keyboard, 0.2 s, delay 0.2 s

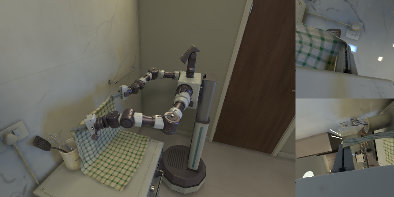R -274 484 907, -71 -1 -71, -1 100 0, 2. L -399 486 547, -97 18 -18, -18 -98 -2, 2. Camera 1683, 0 48 88, 100 1 0

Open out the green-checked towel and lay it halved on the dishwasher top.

R> d1 w2 x2 L> a1 z3
